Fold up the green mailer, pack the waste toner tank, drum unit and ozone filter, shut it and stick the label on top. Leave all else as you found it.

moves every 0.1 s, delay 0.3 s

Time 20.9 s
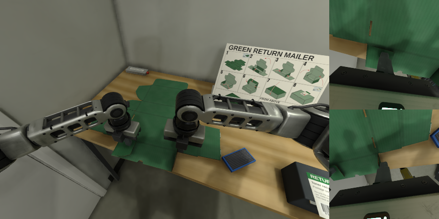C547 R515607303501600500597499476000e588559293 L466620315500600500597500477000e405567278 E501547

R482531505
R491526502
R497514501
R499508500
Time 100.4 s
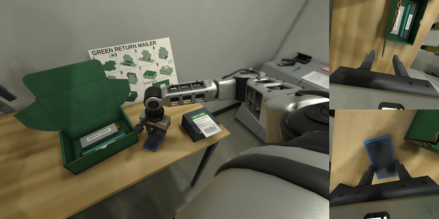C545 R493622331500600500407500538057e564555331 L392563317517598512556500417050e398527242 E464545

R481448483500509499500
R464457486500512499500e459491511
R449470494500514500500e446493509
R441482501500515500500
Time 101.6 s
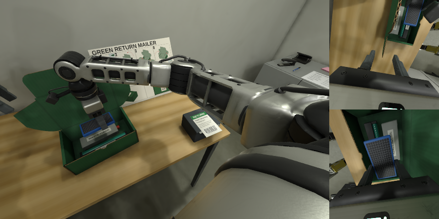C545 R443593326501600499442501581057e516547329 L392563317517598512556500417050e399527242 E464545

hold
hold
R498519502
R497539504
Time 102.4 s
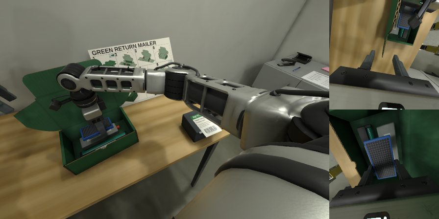C545 R440604327500600499443501582057e513550327 L392563317517598512556500417050e399527242 E464545

R499509501
hold
R500500500
hold
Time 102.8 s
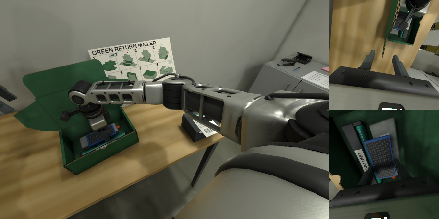C545 R440616328500600500443500582057e511556323 L392563317517598512556500417050e399527242 E464545

R501500500500500500510
R501500500500500500507
hold
hold
R500497500
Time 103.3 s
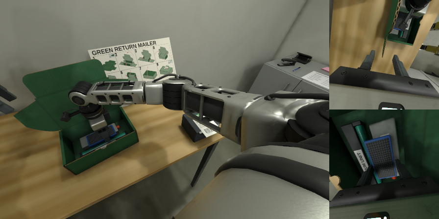C545 R440616328500600500443500582067e511556323 L392563317517598512556500417050e399527242 E464545

R501480498e501489506
R502462496
R503452495
R506448497
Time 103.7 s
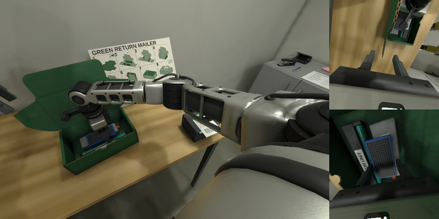C545 R440615328500600500443500582064e512556323 L392563317517598512556500417050e399527242 E464545

R518448508498500502500
R530450519497500504500
R536451525496500505500
R535452527496500505500
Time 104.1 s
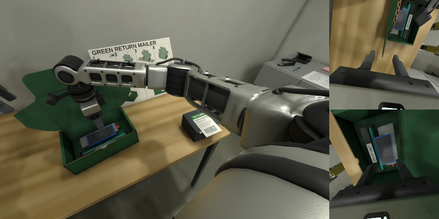C545 R442593327499600500443500582064e514548328 L392563317517598512556500417050e399527242 E464545

R528458536496500505500e530479510
R520467547496500506500
R511479556496500506500
R503490558496500505500 L500501500
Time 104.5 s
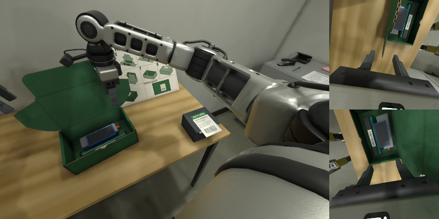C545 R457571339491599494443499582064e529540335 L392563317517598512556500417050e398527242 E464545

R497501537 L501506500500499500500
R496512512 L502513501
R495526499 L504525502
R494536496 L507534504
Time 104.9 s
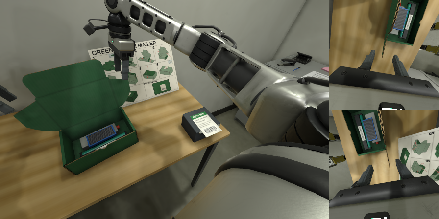C545 R461563362483598488444501583064e531533337 L392564317517598512556500417050e398527242 E464545

R495526497 L505526503
R497509498
R500500499
hold
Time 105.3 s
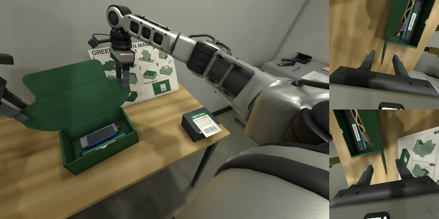C545 R458575362483598488443500582064e530537336 L394575318517598511556500417050e398533242 E464545

hold
hold
R500500500500500500460 L500500500500499500460
R500500500500500500460 L500500500500499500460
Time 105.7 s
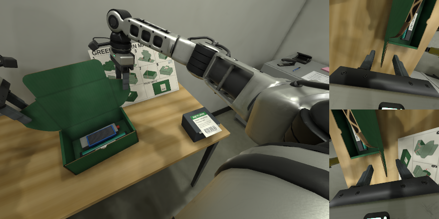C545 R458576362483598489443500582064e530538336 L395576318517598512556500417050e398534242 E464545

R500500500500500500460 L500500500500500500460
R499500500500500500469 L500500500500500500488
hold
hold
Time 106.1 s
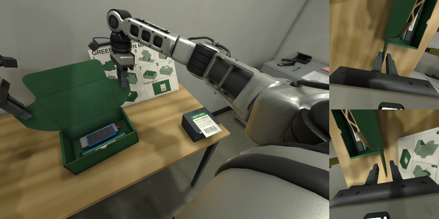C545 R458576362483598488443500582022e530538336 L395576318517598512557500418010e398534242 E464545

R501500497500508500500 L502500498500492500500
R505500491501526501500 L507500493500474500500
R506500485501539501500 L512501490501461500500e485508477
R505501482501543502500e523507502 L515501490502457500500e487506477
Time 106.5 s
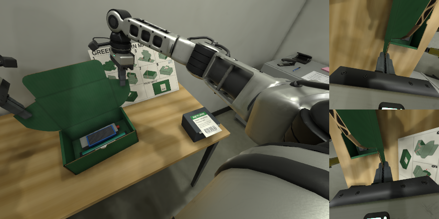C545 R458576362483598488445500583002e530538336 L395576318517598512558500419002e398534242 E464545

R502501482501544503500 L517501491503457500500
R499501481502544503500 L518502493504456500500
R497502481502544504500 L518502496505456500500
R495503482502544506500 L519503497506457499500
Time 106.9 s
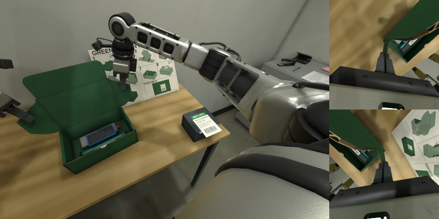C545 R461576355478597502500497600002e539542337 L400576314506597522593503464002e393538233 E464545

R494503483502543507500 L519504499507458499500
R492504484503543508500 L518504501509458499500
R495506485506534510500 L516506499512466501500e504508504
R503509486511516512500 L512510492515484505500
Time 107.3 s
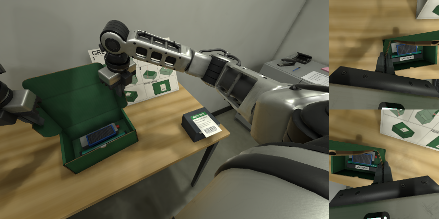C545 R459577347478595521563497578002e541546336 L408577312488595528595503530002e392541230 E464545

R508513487516503512500 L509513487517497510500
R509514487517499511500 L508515486517501511500
R509516488517499510500e521513496 L507516487516501511500
R508517490518499510500 L506517489516501512500
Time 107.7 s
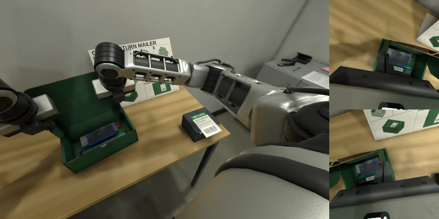C545 R459580341473587542587503549002e540551334 L414580310470586540577498563002e393545230 E464545

R507518491518499510500 L505518490517501512500
R507518492518499510500 L505519491516501512500
R505515494514499508500 L504515493513501510500e503515489
R502507497507500504500 L502507496
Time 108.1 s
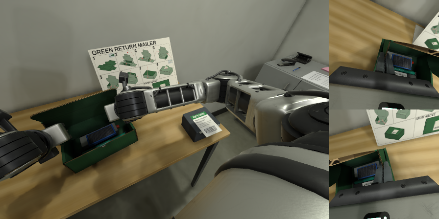C545 R463587336459566563586504552002e549558332 L417587305456566561579496561002e391553220 E464545

R500501500501500501500
L500500500500500499500
hold
hold
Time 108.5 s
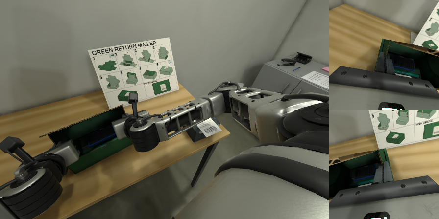C545 R464592333452550572585504553002e554564329 L419592302450550571581497559002e393560215 E464545

L500500500500500500540
L500500500500500500540
L500500500500500500540
hold
L502497495
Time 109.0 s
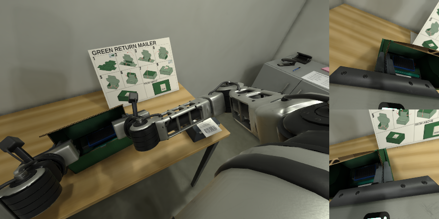C545 R464592333452550572584504554002e554564329 L419592302450550571580497559019e393560215 E464545

L507489484
L500485478500501493500
L479487482498503478500
L465488487497505466500e479457433
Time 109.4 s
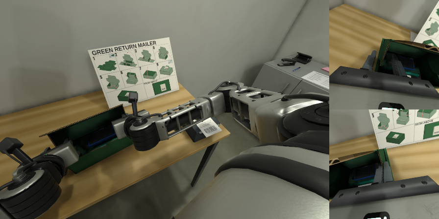C545 R464592333452550572584504554002e554564329 L420591300450550571581497559044e393560215 E464545

L475487488498505464500
L490487487498504466500
L498488488498505467500
L502490493498505467500
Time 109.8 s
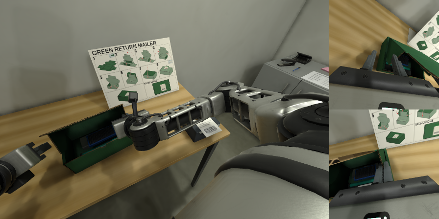C545 R464592334452550572584504553002e554564329 L411585293475566571577469556044e386549196 E464545

L505492498498504467500
L507493501497504467500e503512498
L509492502497505463500e504525503
L511490501497506459500e504526507
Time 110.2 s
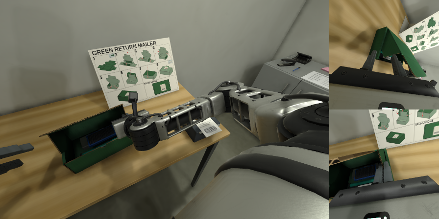C545 R464592334452550572584504554002e554564329 L411581288515570570556436552044e386539180 E464545

L511486502497506457500e504525512
L512483503497507454500
L511482503497507453500
L509482503497506454500e516542520
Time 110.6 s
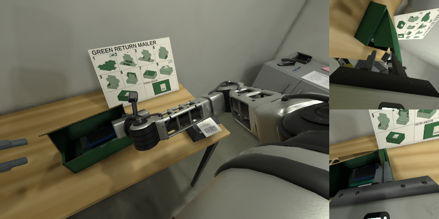C545 R464592334452550572584504554002e554564329 L414576289557551565516416552044e387547181 E464545

L511487505498504469500e518540517
L516496509499502488500e513525512
L522499514e508514511
L525500516e505509512
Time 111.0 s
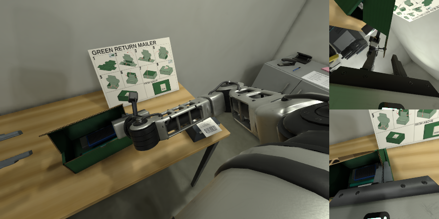C545 R464592333452550572584504554002e554564329 L418569290582504557465425556044e392562189 E464545

L518500512
hold
hold
hold
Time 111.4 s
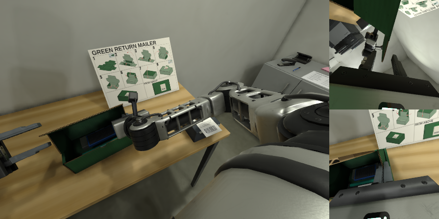C545 R464592333452550572584504554002e554564329 L428568297583500556462427557044e396570194 E464545

R500500500500500500540 L500501500500500500460
R500500500500500500540 L500501500500500500460
R500500500500500501540 L500500500500500500467
R500500500500500501540
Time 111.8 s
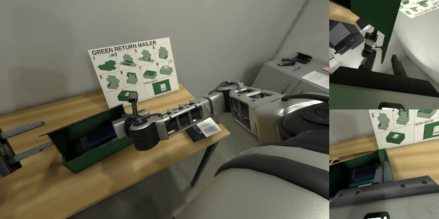C545 R464592334452550572584504554002e554564329 L428568297583500556462427557044e396570195 E464545

R500500500500500500540
R500500500500500500530
hold
hold
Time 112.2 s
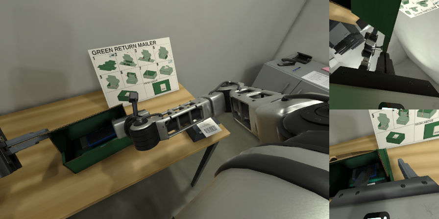C545 R464592334452550572584504554087e554564329 L428568297583500556462427556002e396570195 E464545

R501500499
R508494492
R518486484500500499500
R525484495498490493500
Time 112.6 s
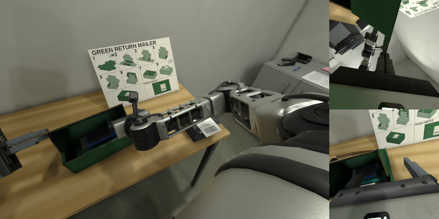C545 R464592334452550572584504554106e554564329 L428568297583500556462427556002e396570195 E464545

R530486515494478486500
R530485524492471483500
R519484517491470483500
R508484511491471484500
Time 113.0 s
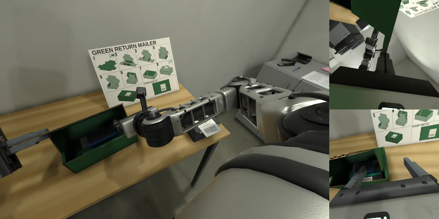C545 R473587331448556565578499563106e561560330 L428568297583500556462427556002e396570195 E464545

R502485508492471483500 L501503499505500503500
R497485505491469482500 L502507496517500511500
R493485502490467480500 L504512495528500518500
R487486499490463478500 L503515495534500522500
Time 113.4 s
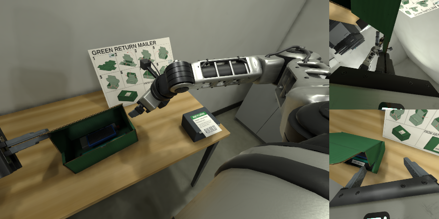C545 R480580339444576532542493590106e583539328 L428568297583500556462426556002e396570195 E464545

R482489497489460477500 L502517496537500524500e512514498
R476494494489461478500 L501516499537500524500e512513501
R470499492490463479500 L499516501536500524500e513514504
R461503485493472484500 L498515503537500524500e513514507
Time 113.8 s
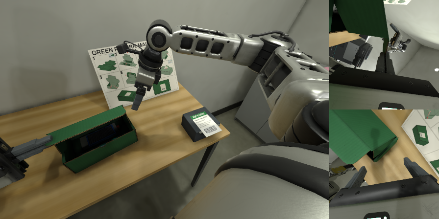C545 R476573340464593494489502599106e570534334 L430574295583500556488403519002e400575194 E464545

R451506476496485491500 L497515505538500524500e513513510
R445508469499494496500 L496514507539500525500e512512512
R443509465501499499500 L494512509539500525500e511510514
R457518473 L496508507527500518500
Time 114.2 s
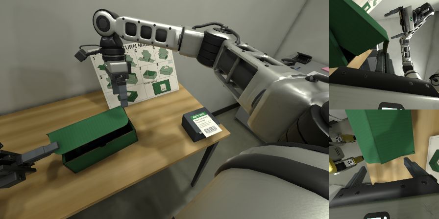C545 R461573334500596472447524581106e535530337 L430581295583500556524409465002e405581195 E464545

R479529488 L499502503512499507500
R494532498
R499527501 L500500500501500500500
R499517501 L500500500
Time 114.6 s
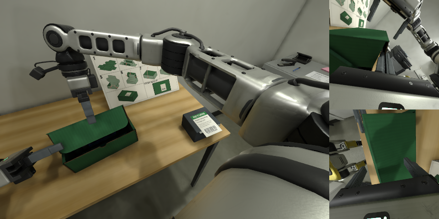C545 R441579321503596472445526580106e511531329 L428586298583501556547444431002e410585201 E464545

R500507501
hold
hold
hold
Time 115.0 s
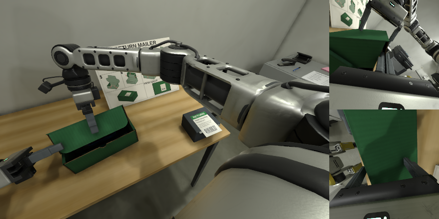C545 R440589321502596472445525580106e510537328 L427586298583501556547445431002e410585201 E464545

hold
hold
L501498500
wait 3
L501498499501500500511
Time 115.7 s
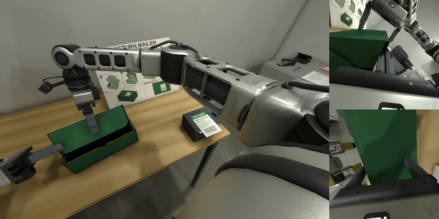C545 R440589321502596472445524580106e510537328 L428586298582500557547445431002e410585201 E464545

L499498497
L489499490
L478502485500502504500
L475506487497507522500
L477510493495511541500
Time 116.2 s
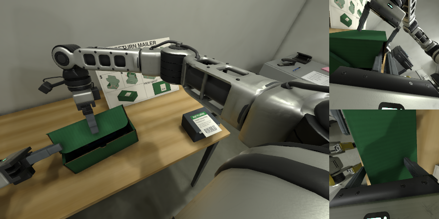C545 R439589321502596472445524580107e510537328 L427585297582500557547445431013e410585200 E464545

L479514499494513549500
L481517505493513550500
L488520518493513550500
L495521529494512547500
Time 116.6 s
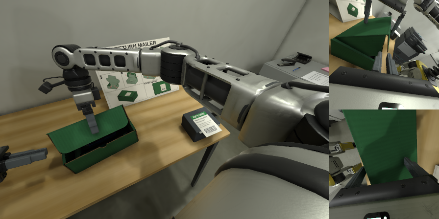C545 R440589321502596472445524580107e510537328 L417588293580538546558464427013e401577200 E464545

L498513522497508529500
L499504508499503510500
hold
hold
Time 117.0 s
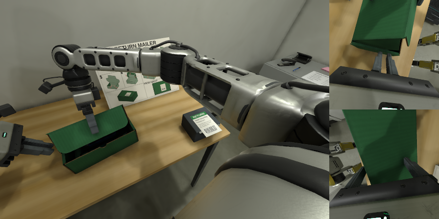C545 R439589321502596472445524580107e510537328 L412596301542587527557498418013e395565214 E464545

hold
hold
L500502500
hold
hold
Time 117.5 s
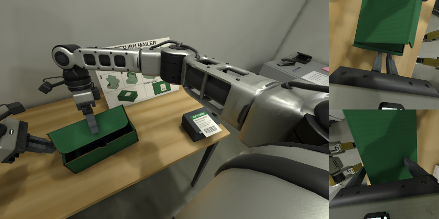C545 R440589321502596472445524580107e510537328 L412597302539588526556500417013e395564217 E464545

hold
L502505502500499500540
L503509504500499500540
L503510504500500500540
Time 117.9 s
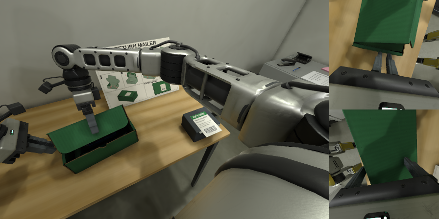C545 R440589321502596472445524580107e510537328 L412597302539588526556500417013e395564217 E464545

L503510502500500500540
L502513501500500500531
R500502501 L500515501
R499505502502500501500 L499511500
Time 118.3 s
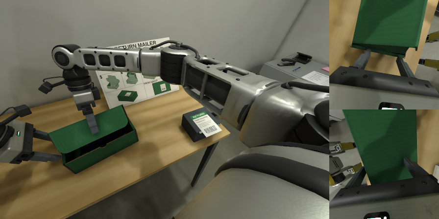C545 R440589321502596472445524580107e510537328 L413600303539588527557500418087e396565218 E464545

R498509504503500502500 L499512500
R497512506503500502500
R497513507504500503500e503502502
R498515504509500505500e511501505
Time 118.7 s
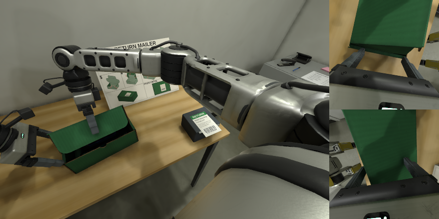C545 R439590321501597474445522580106e510537329 L413603304540588527557500418104e396566218 E464545

R500516502513500508500e516503508
R501516500514500509500e520504508
R501515500513500509500e517502507
R501509499
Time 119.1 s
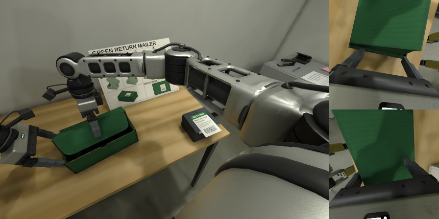C545 R439595322495599484444510582107e512539330 L413603304540587527556500417104e397566218 E464545

R502503498
R505497494498500499500
R508494489
R510493486498499498500
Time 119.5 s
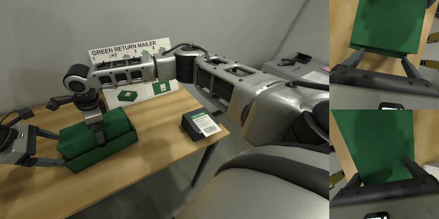C545 R439598321484599499444492582107e519539333 L413603304540587527556500417104e396566218 E464545

R509494485497499498500
R505499490497500498500
R502505495497500498500
R501510496496500498500
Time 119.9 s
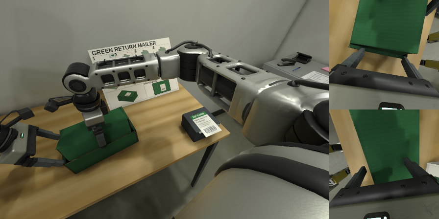C545 R443595316486599497443494582107e521538334 L413603303540587527556500417104e396566218 E464545

R501513496496500498500
R500512498
R500513499
R499514500
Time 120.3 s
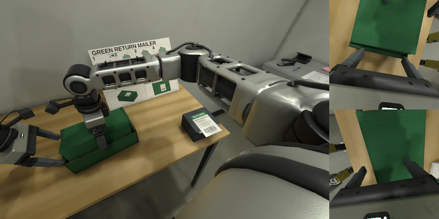C545 R444597315487599494444498583106e521539334 L413603303541587527556499417104e397566218 E464545

R499513500
R499509501
hold
hold
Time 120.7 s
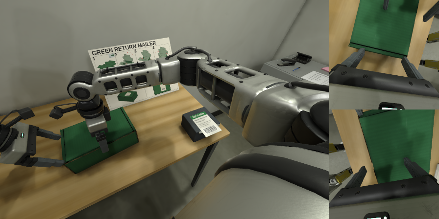C545 R445602314488599493444499583106e521541333 L413603304541587527556499417104e397566218 E464545

R504484502499499499460
R511467506501499500460
R520473522514497507460
R529489539528493513469e548484512
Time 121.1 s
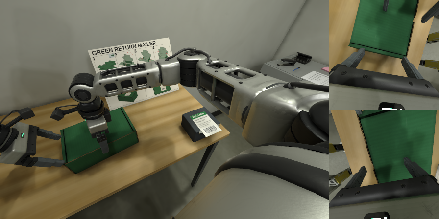C545 R445602314488599493444499583105e521542333 L413603304541587527556499417104e397566218 E464545

R533492544534492516500
R532488541534493518500
R529485535531494521500
R526484530528495523500
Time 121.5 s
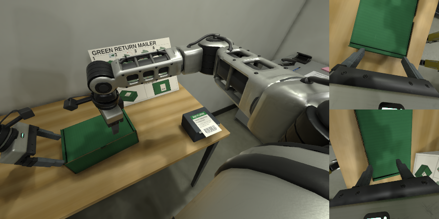C545 R455592326474594520440468574066e534535337 L413603303541587527556499417104e397566218 E464545

R524488522524495522500
R522493515520495521500
R523495512518495520500
R535496509515496517500
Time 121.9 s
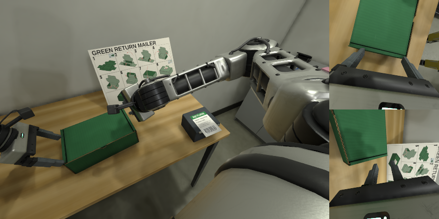C545 R468585340444563553454422544034e562536337 L413603303541587527556499417104e397566218 E464545

R550496505513497514500
R559495503510498511500
R562494502508499508500
R563496500506500506500
